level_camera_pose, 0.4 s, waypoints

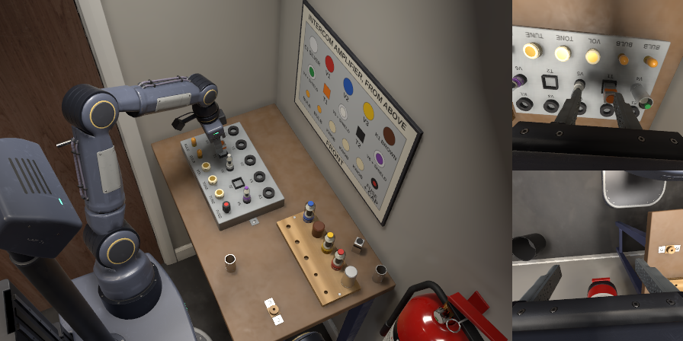R 87 1001 215, 0 100 1, -41 0 91, 110. L -122 1083 922, 10 99 5, -42 0 91, 47. Camera 1224, 0 80 60, 100 0 0
R522750304500600501459500591110 L470771480510599505458500591047

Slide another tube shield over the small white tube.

L475776444506600503459500591047
